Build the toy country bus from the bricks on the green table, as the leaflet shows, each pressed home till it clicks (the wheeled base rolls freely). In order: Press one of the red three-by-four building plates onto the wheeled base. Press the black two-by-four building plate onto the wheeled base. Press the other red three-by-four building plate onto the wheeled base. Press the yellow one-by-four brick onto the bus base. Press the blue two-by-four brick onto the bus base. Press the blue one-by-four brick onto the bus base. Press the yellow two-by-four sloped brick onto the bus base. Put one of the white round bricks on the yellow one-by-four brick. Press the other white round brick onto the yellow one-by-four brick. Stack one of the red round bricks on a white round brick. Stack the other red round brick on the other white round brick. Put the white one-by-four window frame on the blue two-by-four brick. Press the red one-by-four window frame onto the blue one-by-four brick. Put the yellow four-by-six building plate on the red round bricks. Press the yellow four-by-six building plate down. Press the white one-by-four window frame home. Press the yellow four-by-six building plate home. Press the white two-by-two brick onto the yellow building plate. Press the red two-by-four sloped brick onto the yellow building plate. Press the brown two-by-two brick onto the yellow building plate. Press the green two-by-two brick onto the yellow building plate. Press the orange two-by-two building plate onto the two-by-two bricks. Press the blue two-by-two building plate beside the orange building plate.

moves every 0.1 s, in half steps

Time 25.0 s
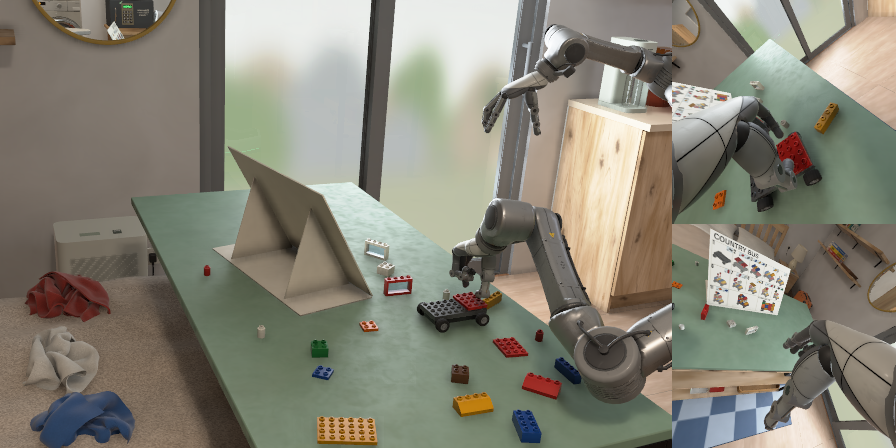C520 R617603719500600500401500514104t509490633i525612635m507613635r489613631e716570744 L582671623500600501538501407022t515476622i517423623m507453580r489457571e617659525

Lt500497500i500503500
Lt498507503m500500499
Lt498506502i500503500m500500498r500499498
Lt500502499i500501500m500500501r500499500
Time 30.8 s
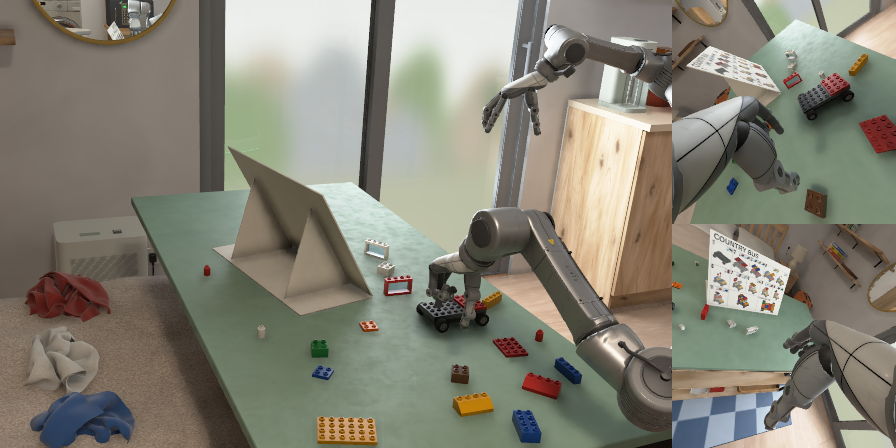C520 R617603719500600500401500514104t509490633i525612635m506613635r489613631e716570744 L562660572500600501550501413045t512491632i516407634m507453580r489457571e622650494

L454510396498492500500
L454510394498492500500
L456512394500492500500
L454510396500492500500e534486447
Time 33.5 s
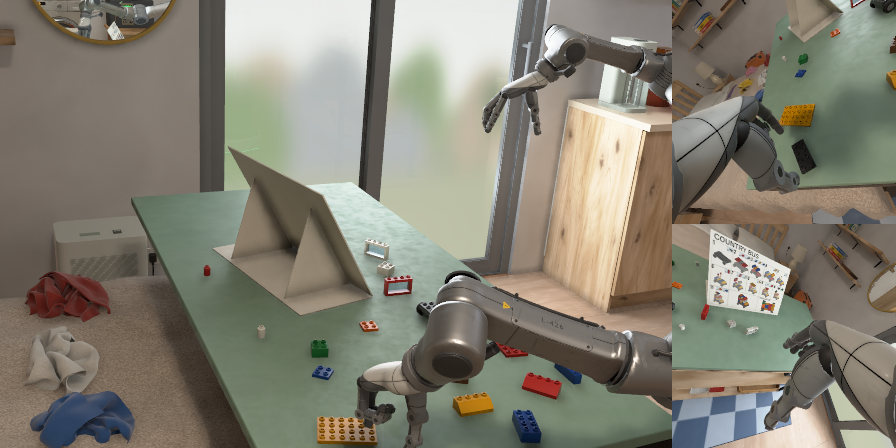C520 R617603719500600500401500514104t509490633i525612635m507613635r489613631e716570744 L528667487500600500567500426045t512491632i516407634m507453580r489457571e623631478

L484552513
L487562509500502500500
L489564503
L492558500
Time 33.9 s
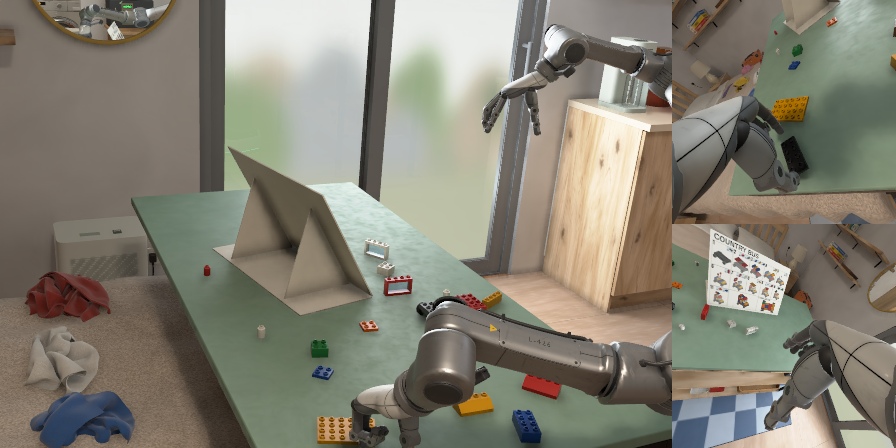C520 R617603719500600500401500514104t509490633i525612635m507613635r489613631e716570744 L527680489500600500566500425045t512491632i516407634m507453580r489457571e622635482

L493544496
L493532496
L491518496
L490516498
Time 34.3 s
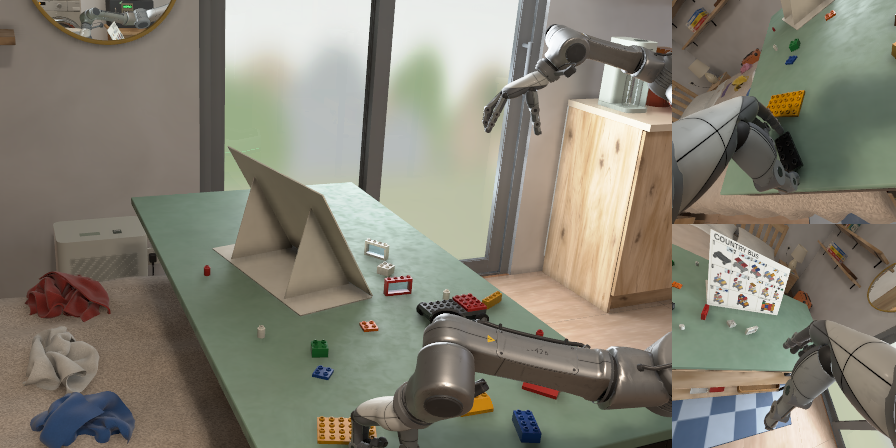C520 R617603719500600500401500514104t509490633i525612635m507613635r489613631e717570744 L527683489500600500566500425045t512491632i516407634m507453580r489457571e622637483

hold
hold
hold
Lt500498499i500501499
Lt501495495i500505495
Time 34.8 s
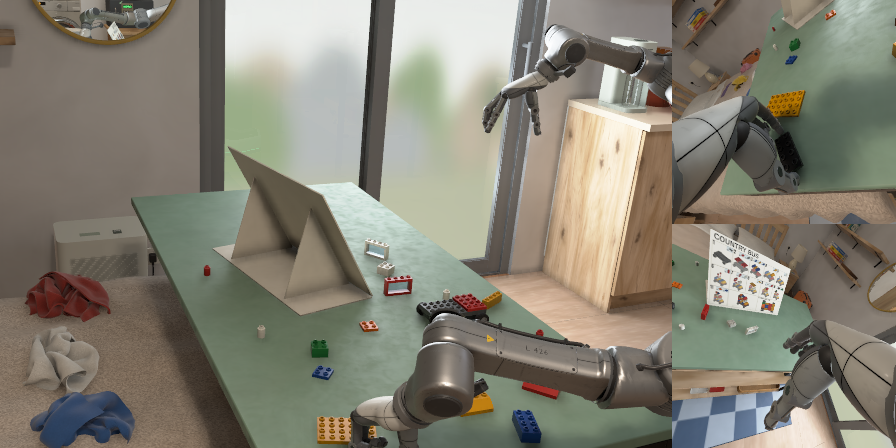C520 R617603719500600500401500514104t509490633i525612635m507613635r489613631e716570744 L527683489500600500566500425045t512492632i516407633m507453580r489457571e621637483

hold
Lt501495495i500504495
Lt501496498i500501500
Lt500494501i501506501m500500499r500500499
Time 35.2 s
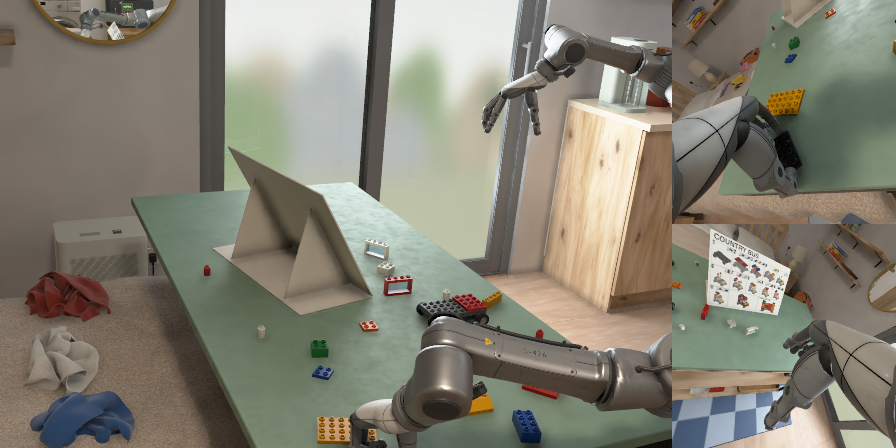C520 R617603719500600500401500514104t509490633i525612635m507613635r489613631e716570744 L526684489500600500566500425038t513486627i516412628m507453580r489457571e621637483

L493506496t500495501m500500497r500500498
Lt500494500i501507499r500500497
Lt500494499m500500497
Lt500494499r500499498
Lt500494499
L493508496
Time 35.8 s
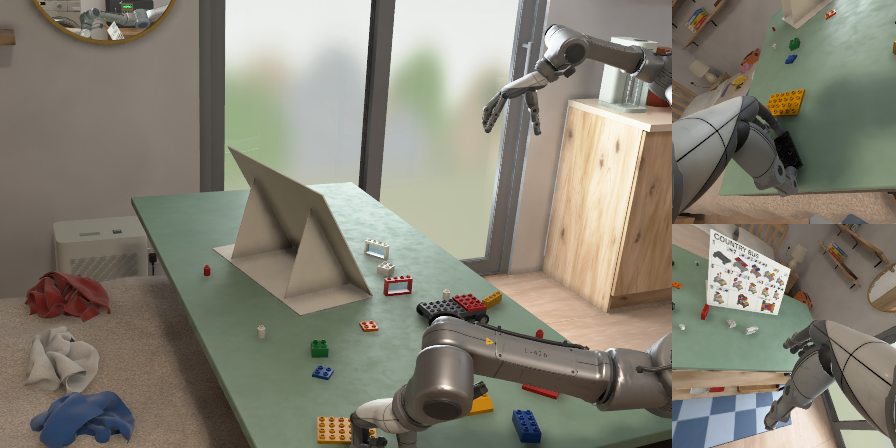C520 R617603719500600500401500514104t509490633i525612635m507613635r489613631e716570744 L526684489500600500566500425036t513485627i516413629m507453576r489456567e622637483

L493506496
L493504496t500495500
L493500496
L493496496
L493492496t500495499i500504499
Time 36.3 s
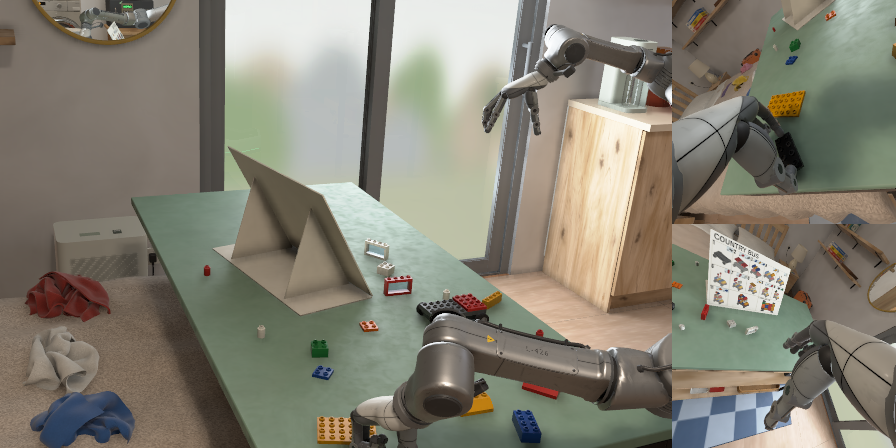C520 R617603719500600500401500514104t509490633i525612635m506613635r489613631e716570744 L527683489500600500566500425033t514483628i517416628m507453576r489455567e622637483

L493482496t500495499i500504499m500500499r500500499
L492472498t500494499i500505499
L492472498t500493498i501506498m500500498r500500499
L492480498t500492498i501508498r500500499
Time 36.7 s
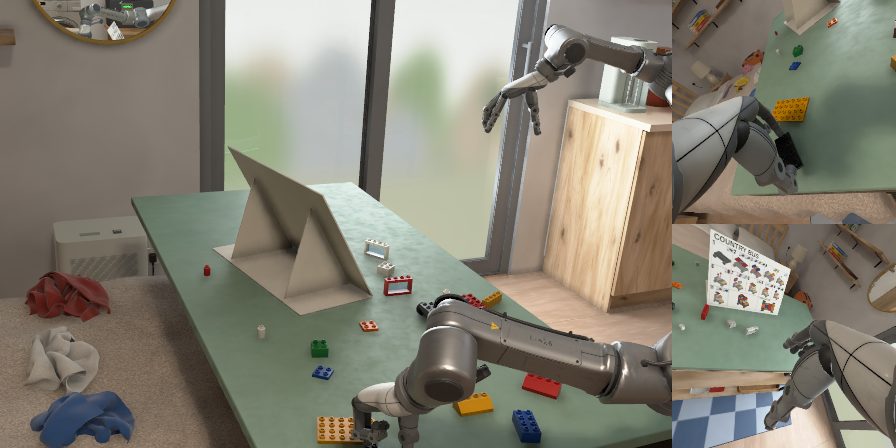C520 R617603719500600500401500514104t509490633i525612635m506613635r489613631e717570744 L527677489500600500566500425033t514483627i517416628m507453574r489455566e622635481

L492490498t500491498r500500498
Lt500490498i501510497m500500499
L493504496t500489498i501511497m500500498
Lt500488498i501512497r500499499
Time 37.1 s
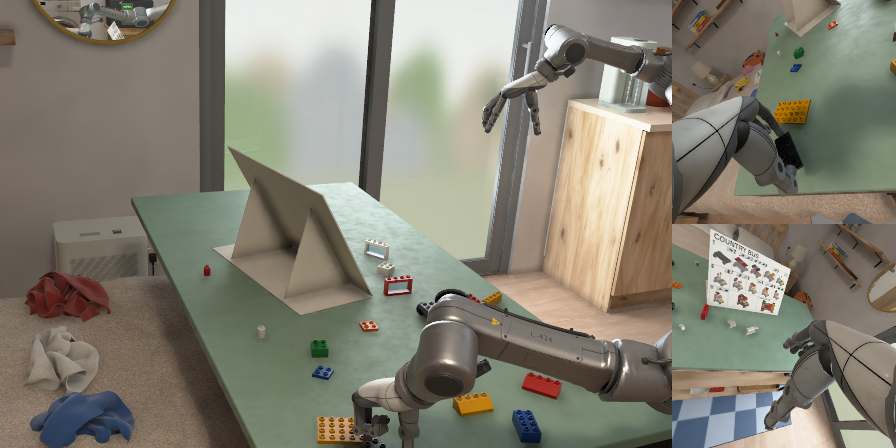C520 R617603719500600500401500514104t509490633i525612635m506613635r489613631e717570744 L527675489500600500566500425033t514484626i517416627m507453572r489455564e622634481

L493500496t501486497i502513497
L494480499t501485497m500499499r500499498
L498456501t501484497i502514496m500499498
L512436517500502500500t501483497i501516496
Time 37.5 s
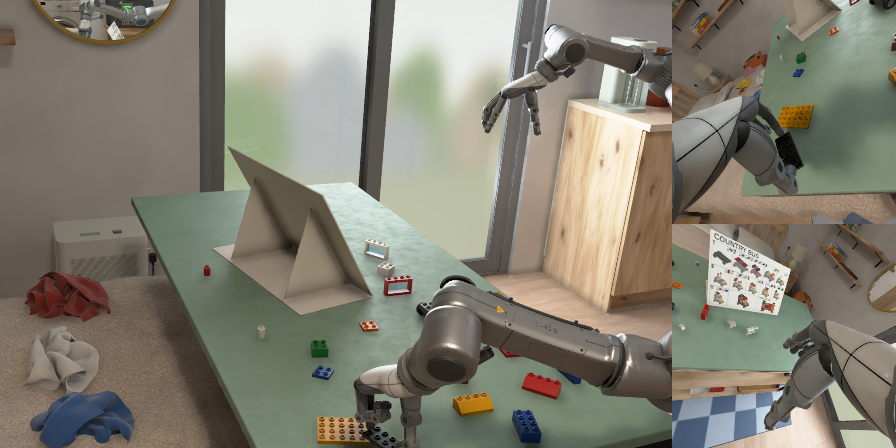C520 R617603719500600500401500514104t509490633i525612635m506613635r489613631e717570744 L527668490500600500566500425033t514484626i517416627m507452570r489454562e622632480

L530428538500506498500t501483496i501516495r500500499
L550436556500508498500t501482496i501517495m500500499
L563452569502508499500t501481496i502518495m500500498r500499499
L569468577503506497500t501481496r500499499
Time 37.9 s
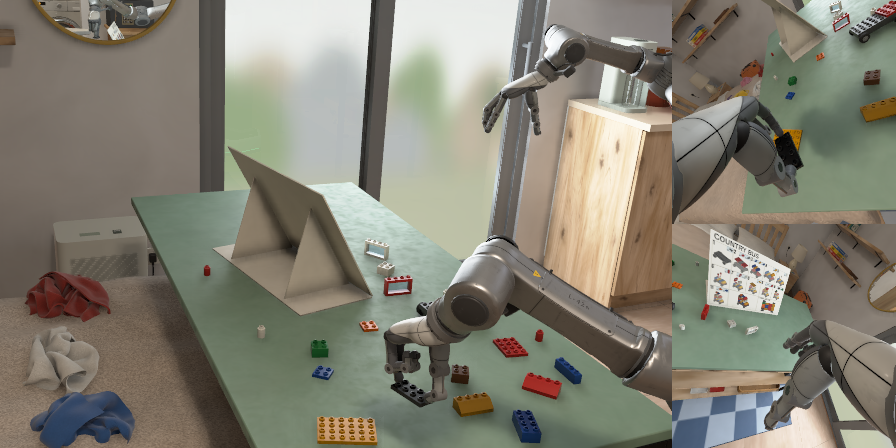C520 R617603719500600500401500514104t509490633i525612635m506613635r489613631e717570744 L537656500499600499563500422034t514484626i516416627m507452569r489454562e629633473

L571476579503506497500t501481496
L570482581503508497500t501481496r500500499
L572486584503508497500t501481496
L569488587503506497500t501481496
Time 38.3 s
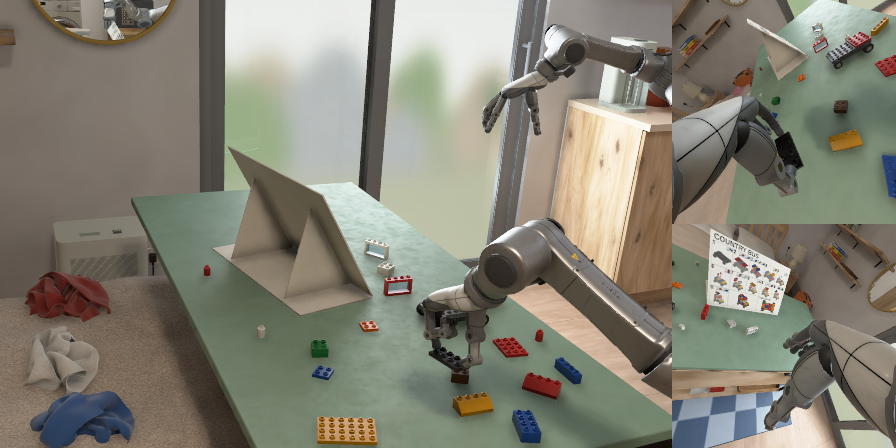C520 R617603719500600500401500514104t509490633i525612635m507613635r489613631e716570744 L555650520500600500559500419033t514484626i517416627m507452568r489453560e636637468

L567490589503506497500t501481496
L559490593503508497500t501481496
L554490598503508497500t501481496
L544488604503508497500t501481496
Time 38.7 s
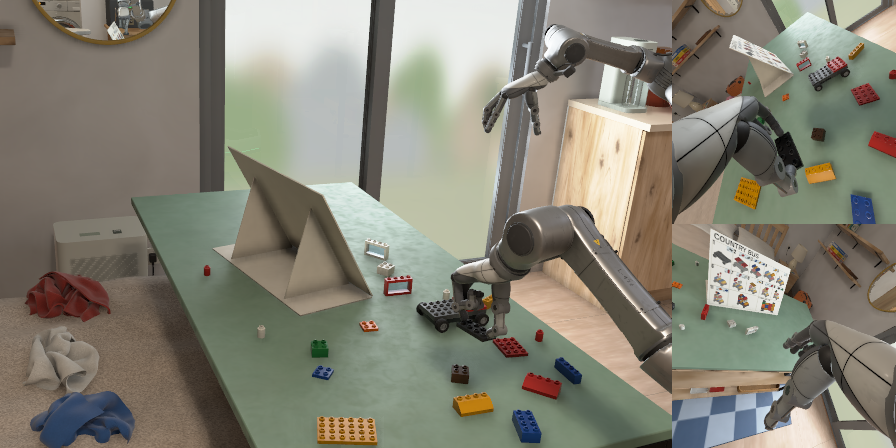C520 R617603719500600500401500514104t509490633i525612635m507613635r489613631e716570744 L569647540501600500555500416033t514484626i517416627m507452568r489453560e636639469

L537488606503506497500t501481496
L529488608503506497500t501481496
L520488608502506499500t501481496
L514486611502508499500t501481496
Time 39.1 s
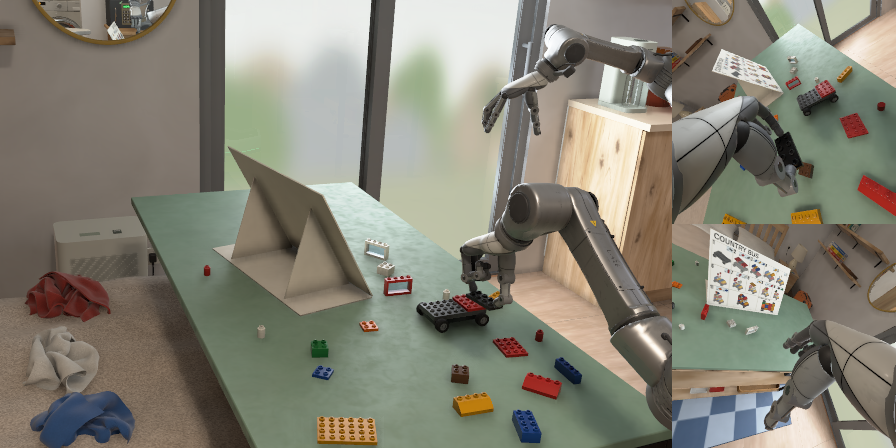C520 R617603719500600500401500514104t509490633i525612635m507613635r489613631e716570744 L575644563502600500551499414033t514484626i517416627m507452568r489453560e627640479

L507486613502508499500t501481496
L499488611502506499500t501481496e449494572
L493490612502506500500t501481496e452494579
L490498613502506500500t501481496e455492582
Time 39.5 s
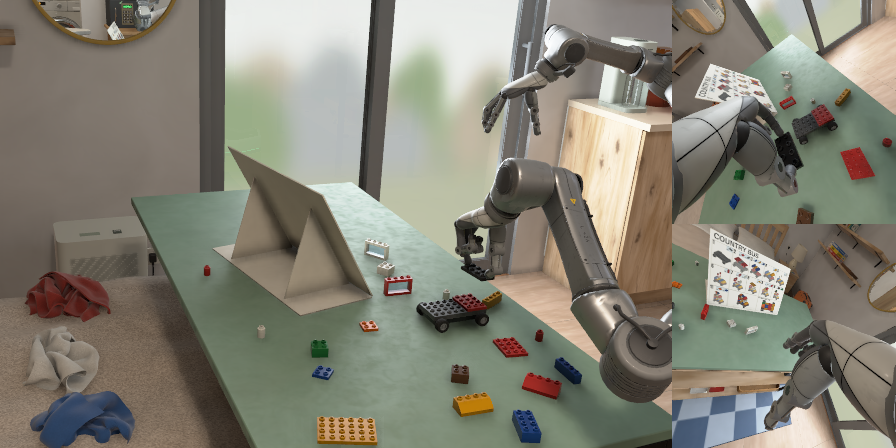C520 R617603719500600500401500514104t509490633i525612635m507613635r489613631e716570744 L575641587503600501547499412033t514484626i517416627m507452568r489453560e615639496

L489508611502506499500t501481496e464496580
L488524606502506500500t501481496
L489542600502506500500t501481496
L489566584502506500500t501481496
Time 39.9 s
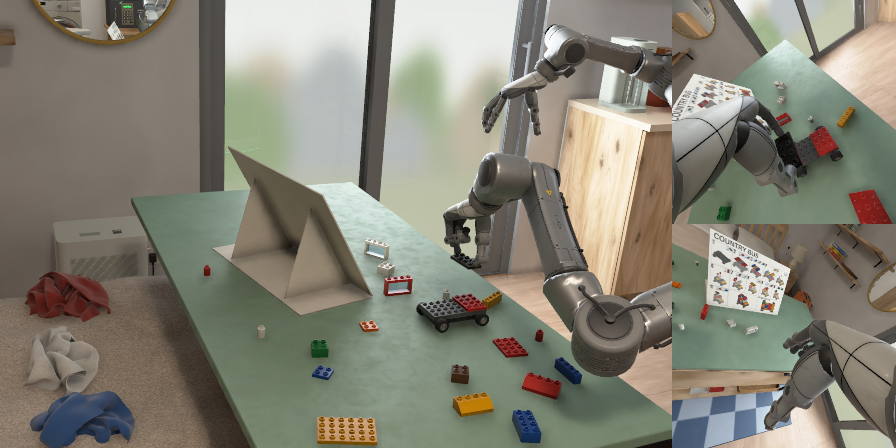C520 R617603719500600500401500514104t509490633i525612635m507613635r489613631e716570744 L574647610505600501543499410033t514484626i517416627m507452568r489453560e608640515

L491588568502508500500t501481496
L493598544502506500500t501481496
L494598525502506500500t501481496
L495580511t501481496
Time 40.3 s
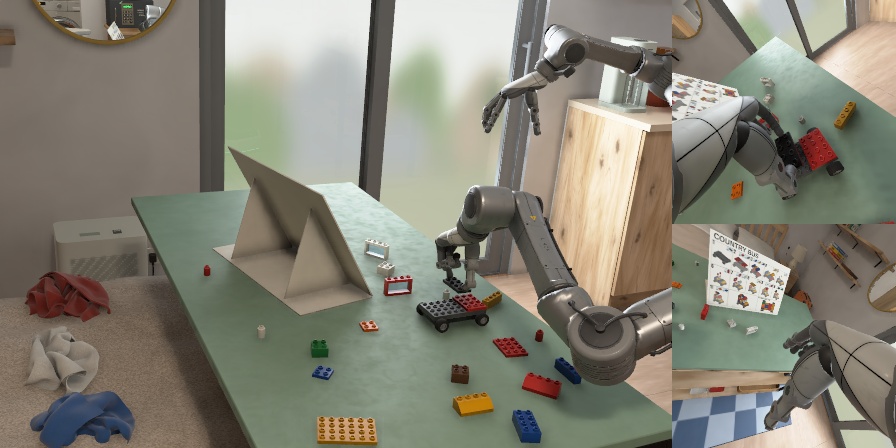C520 R617603719500600500401500514104t509490633i525612635m507613635r489613631e716570744 L573666619505600501539499408033t514484626i517416627m507452568r489453560e611648522

L495558503t502481496
L497532497t502481496
L497514497t502481496
Lt502481496
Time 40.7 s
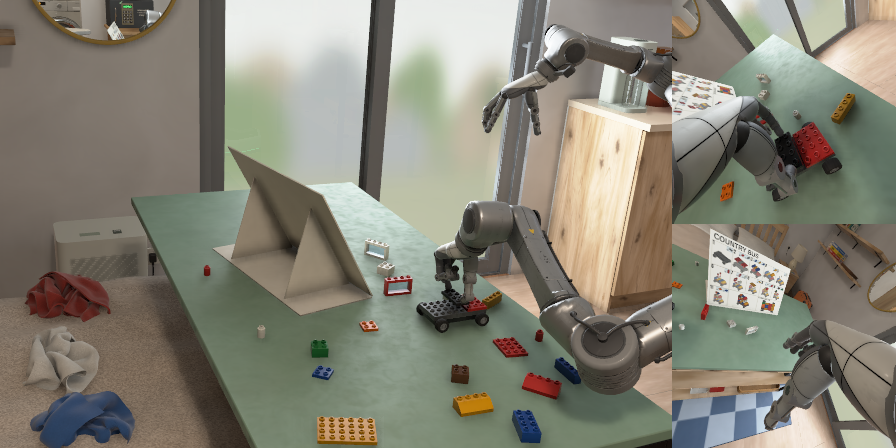C520 R617603719500600500401500514104t509490633i525612635m507613635r489613631e716570744 L573671619504600501538499408033t514484626i517416627m507452568r489453560e613652522

Lt502481496
Lt502481496
Lt502481496
L496504499t502481496
Lt502481496
Lt502481496
Lt502481496
Lt502481496
Lt502481496
Lt502481496
Lt502481496
L496504499t502481496
L492512500502500499500t502481496
L488520499t502481496
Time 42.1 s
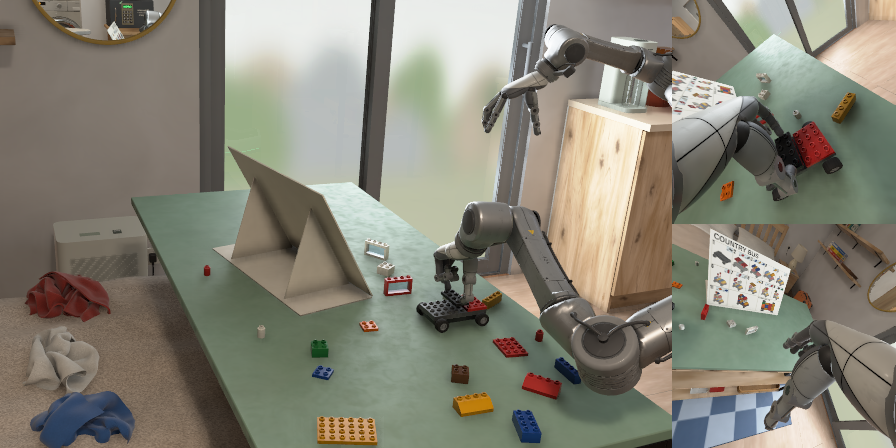C520 R617603719500600500401500514104t509490633i525612635m507613635r489613631e716570744 L573672619505600502539500408033t514484626i517416627m507452568r489453560e613653522

L490520498t502481496
L496516499500500498500t502481496
L498512500t502481496
L496510501t502481496
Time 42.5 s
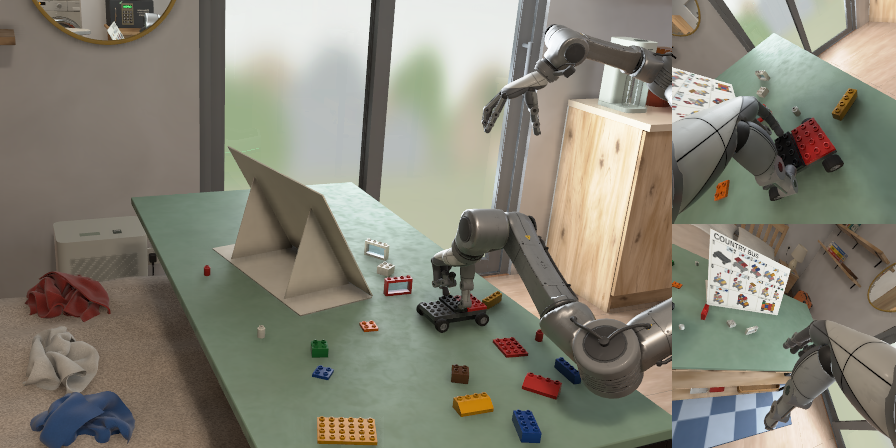C520 R617603719500600500401500514104t509490633i525612635m507613635r489613631e716570744 L572675619506600502539500408033t514484626i517416627m507452568r489453560e614654522

L496506499t502481496
L496502499t502481496
L500502502t502481496
L501502502t502481496
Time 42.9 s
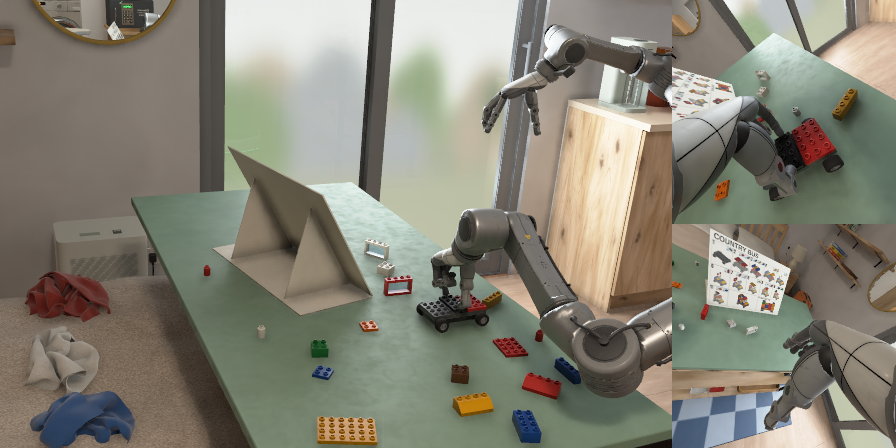C520 R617603719500600500401500514104t509490633i525612635m507613635r489613631e716570744 L572674619506600502539500408033t514484626i517416627m507452568r489453560e614654522

L502504500t502481496
L498506500t502481496
L499506498t502481496
Lt502481496
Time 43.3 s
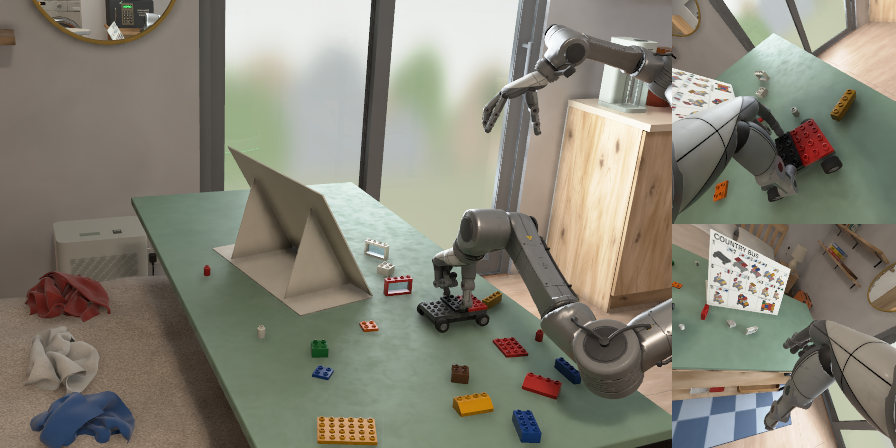C520 R617603719500600500401500514104t509490633i525612635m507613635r489613631e716570744 L573675619506600502539500408033t514483626i517416627m507452568r489453560e614654522

L496504499t502481496
L496504501t502481496
L495506503t502481496
Lt502481496
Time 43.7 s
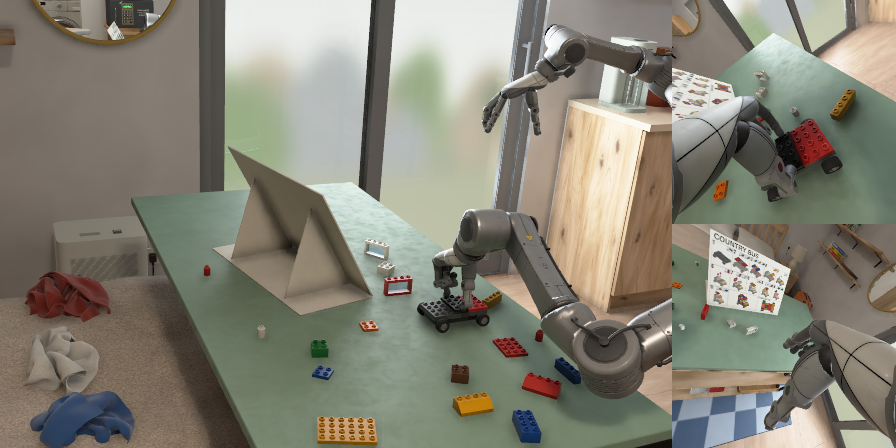C520 R617603719500600500401500514104t509490633i525612635m507613635r489613631e716570744 L573675619506600502539500408034t514484626i517416627m507452568r489453560e614654522

Lt502480496
L496508499t502480496
Lt502480496
Lt502480496
Lt502480496
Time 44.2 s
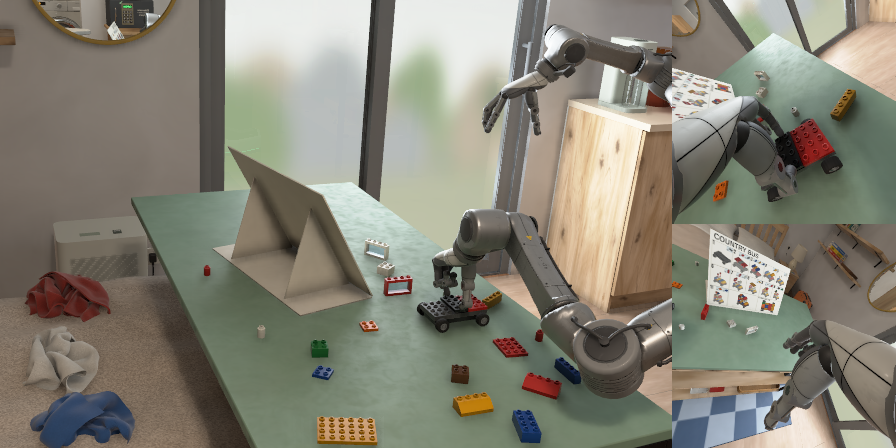C520 R617603719500600500401500514104t509490633i525612635m507613635r489613631e716570744 L573675619506600502539500408034t514484626i517416627m507452568r489453560e614654522

Lt502480496
Lt502480496
Lt502480496
Lt502480496
Lt502480496
Lt502478495i502521493
L498514500t503475494i503523492
L498518500t503475494
L496526499t503474494
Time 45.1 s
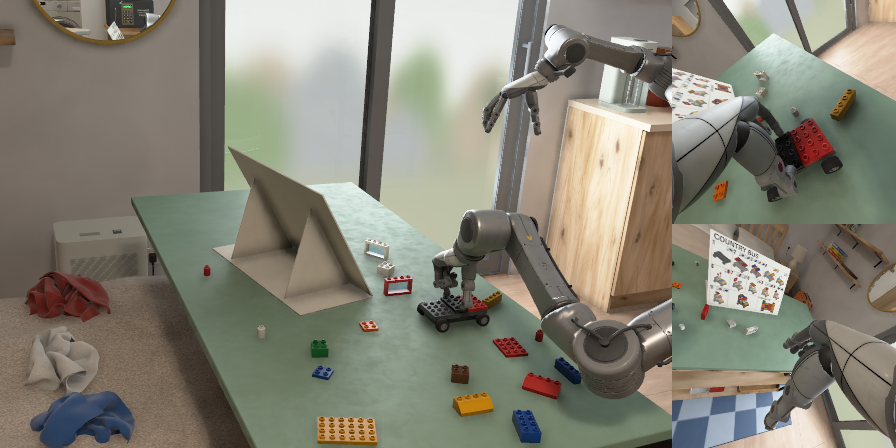C520 R617603719500600500401500514104t509490633i525612635m506613635r489613631e716570744 L573675619505600502539500408034t514484626i517416627m507452568r489453560e615654522

L496532499t503475494
L496532499t503475494
L496532499t502474494
L496532499t502475495
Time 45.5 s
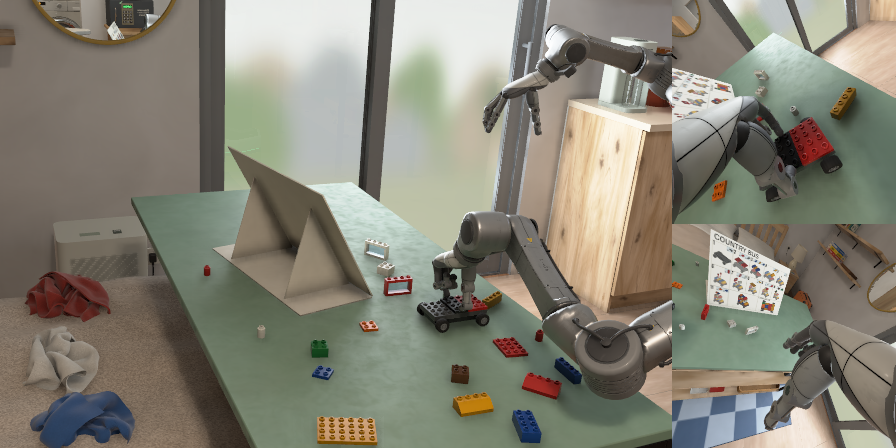C520 R617603719500600500401500514104t509490633i525612635m507613635r489613631e716570744 L573676619505600502539500408034t514485625i517416626m507452568r489453560e615655522

Lt502474495
Lt502474495
L499530498t502474495
L499522498t502474496
